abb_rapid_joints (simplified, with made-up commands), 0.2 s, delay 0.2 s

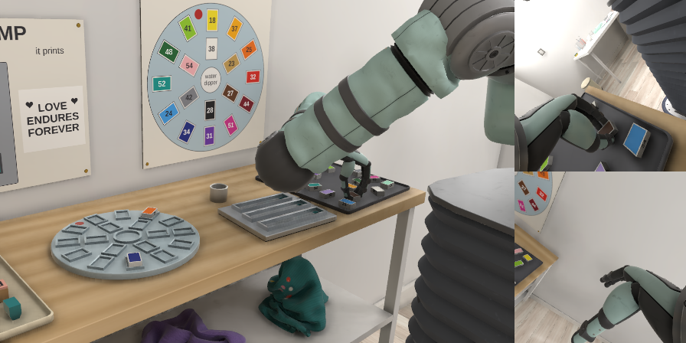R joints 77 82 -53 116 -134 90 -151, 506 -269 1110, 0 0 -100, 100 0 0, 81, tips 13 -10 103, 18 89 104, 3 90 105. L joints 39 32 -44 97 99 -82 -25, 407 44 820, 0 -5 -100, 13 99 -5, 16, tips 13 -24 105, 18 -53 106, 3 -53 105. Torso joints 266. Base. Camera -345 805 1199, 79 -53 -31, -55 -84 5
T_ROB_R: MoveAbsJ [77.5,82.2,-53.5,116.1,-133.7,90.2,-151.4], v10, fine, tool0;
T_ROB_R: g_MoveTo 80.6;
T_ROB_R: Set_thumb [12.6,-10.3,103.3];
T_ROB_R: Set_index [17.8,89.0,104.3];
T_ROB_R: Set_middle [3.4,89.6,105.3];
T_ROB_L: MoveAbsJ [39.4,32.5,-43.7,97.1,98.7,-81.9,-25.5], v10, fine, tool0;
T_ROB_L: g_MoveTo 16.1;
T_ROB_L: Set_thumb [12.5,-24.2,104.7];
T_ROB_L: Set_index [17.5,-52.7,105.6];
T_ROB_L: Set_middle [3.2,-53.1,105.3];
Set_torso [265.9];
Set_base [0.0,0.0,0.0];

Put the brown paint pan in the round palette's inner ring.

T_ROB_L: MoveAbsJ [39.8,32.8,-43.7,97.7,99.0,-82.2,-24.7], v30, fine, tool0;
T_ROB_L: g_MoveTo 0.1;
T_ROB_L: Set_thumb [14.6,-41.6,98.5];
T_ROB_L: Set_index [17.2,-42.0,101.5];
T_ROB_L: Set_middle [4.1,-48.1,103.1];
Set_base [0.1,0.0,0.0];
